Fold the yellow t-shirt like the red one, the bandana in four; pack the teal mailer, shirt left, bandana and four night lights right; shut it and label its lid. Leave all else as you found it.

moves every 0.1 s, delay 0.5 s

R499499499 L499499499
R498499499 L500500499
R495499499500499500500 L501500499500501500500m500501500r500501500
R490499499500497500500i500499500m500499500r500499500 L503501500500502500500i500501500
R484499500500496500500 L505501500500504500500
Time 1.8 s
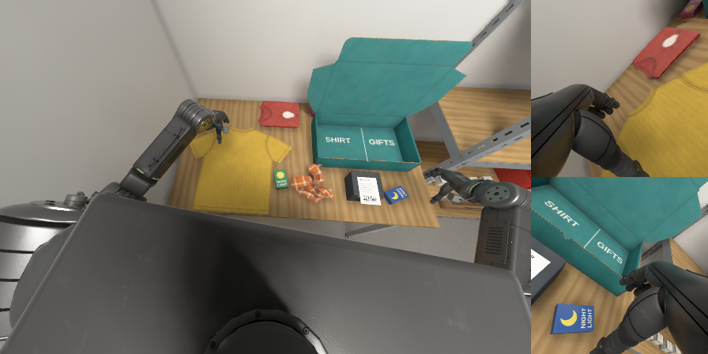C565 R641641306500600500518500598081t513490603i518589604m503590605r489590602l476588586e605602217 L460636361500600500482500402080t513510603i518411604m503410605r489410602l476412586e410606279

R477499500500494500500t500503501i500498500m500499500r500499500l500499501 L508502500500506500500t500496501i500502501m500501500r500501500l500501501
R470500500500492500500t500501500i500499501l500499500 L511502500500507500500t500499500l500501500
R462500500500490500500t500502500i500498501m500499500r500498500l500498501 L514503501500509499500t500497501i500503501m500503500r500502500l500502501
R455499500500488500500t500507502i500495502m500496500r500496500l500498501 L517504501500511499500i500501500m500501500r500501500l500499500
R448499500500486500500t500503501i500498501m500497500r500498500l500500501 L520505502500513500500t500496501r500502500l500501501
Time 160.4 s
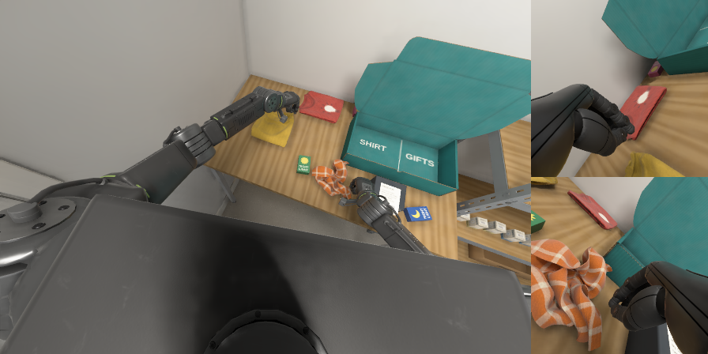C565 R587664313506598519532480592000t513539602i518548605m503548605r489543602l477544592e604602217 L529641390523595520427531438000t512458600i521459605m504456605r489458602l477456592e454592312

R500500498499500500500t501502499i500498499r500502500l500502500
R501501497t501492501i500505500m500505501r500506500l499507500
R502502496498501501500t501494501i500503500m500502501r500503500l500504500
R503504495497501501500t500492501i500505500m500505501r500507500l500504500
R504506494495502501500i500504500
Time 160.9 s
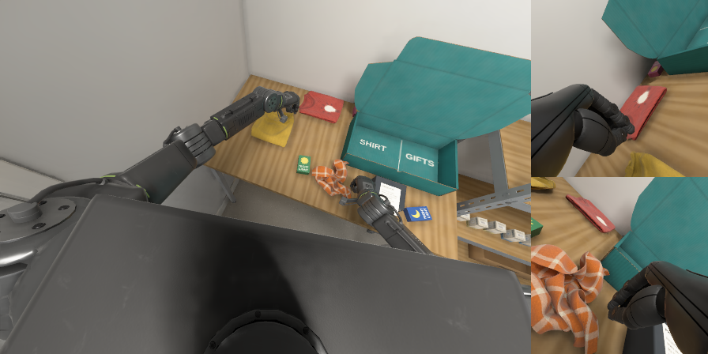C565 R586662314506598520532479592000t512537604i518544605m503545605r489542602l477543592e605602217 L529641390523595520427531438000t512458600i521459605m504456605r489458602l477456592e454592313

R504508494495502501500t500494500i500505500m500505500r500507500l500505500
R503509495495502502500i500504500r500503500
R502511496495502502500t500496500i500504500m500504500r500504500l500506500
R502512497495501502500t500492500i500508500m500508500r500508500l500508500
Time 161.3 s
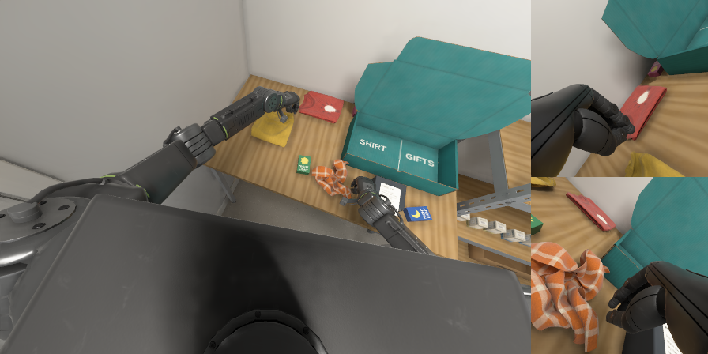C565 R587663313506598519533480592003t513532605i518548605m503548605r489546602l476549592e605601217 L530641390523595520427531438000t512458600i521459605m504456605r489458602l477456592e454592313

R501514497495501501500t500488500i500512500m500512500r500509500l500510500
R501515498496501501500r500510500l500510500
R500517498497501501500i500505500
R499519498497501501500
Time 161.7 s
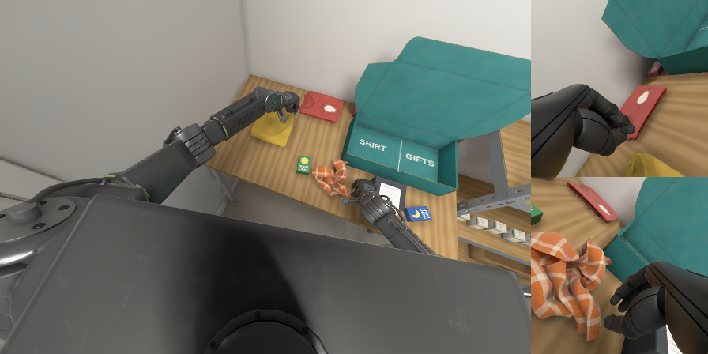C565 R589666311505599513535486593015t512526605i518553605m503553605r489553602l477554592e606601217 L529641390523595520427531438000t512458600i521459605m504456605r489458602l477456592e454592313

R499520498497501501500 Li500500501
R499518499497501501500l500501500
R499514499
R499510499
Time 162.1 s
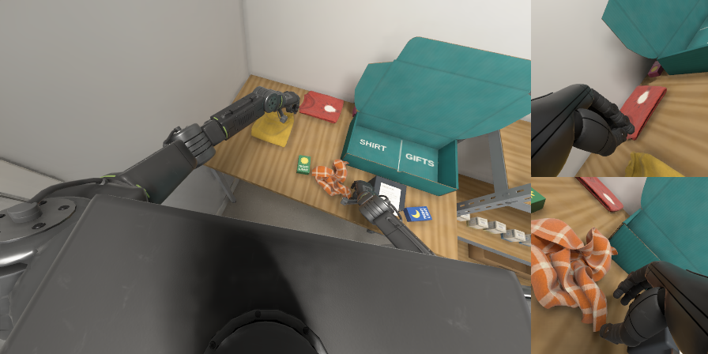C565 R589671310503600508537492593037t512515605i518565605m503564605r489564602l476565592e605602219 L529641390523595520427531438000t512458600i521459605m504456605r489458602l477456592e454592313

R499506499
hold
hold
hold
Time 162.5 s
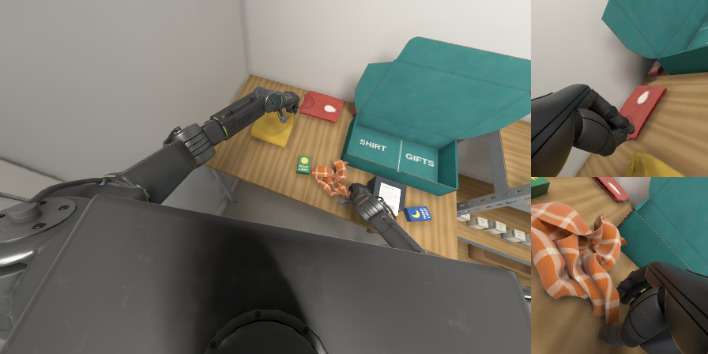C565 R589678310502600504538496592039t512513605i518565605m503565605r489566602l476567592e603604221 L529641390523595520427531438000t512459600i521460605m504456605r489458602l477456592e454592313

hold
hold
R499500499
R499501499
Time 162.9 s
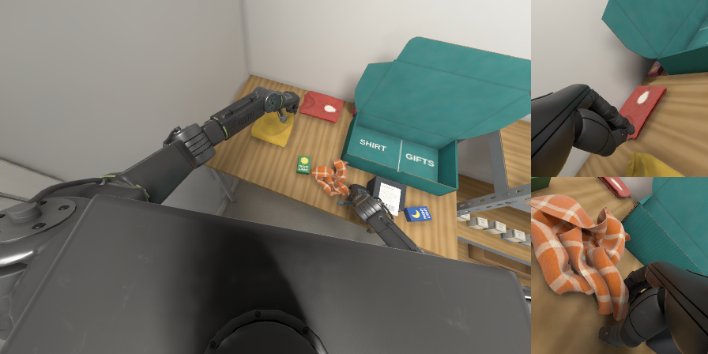C565 R589680310502600504538496592039t512513605i518565605m503565605r489566602l476567592e602605221 L529641390523595520427531438000t512459600i521460605m504457605r489458602l477456592e454592312

R499502499 Lm499500500
R500502499
R500502500t500502500i500499500m500499500r500496500l500498500
R500502500t501507499i500497499m500498499r500494500l500493500
R500502501t501512498i500494499m501497499
R501501501t501519496i500491499m501495499r500497500 Lm501500500
R501501502500500500500r500498500
R501500502t501514496i500492498m500494499r500496500l501497500
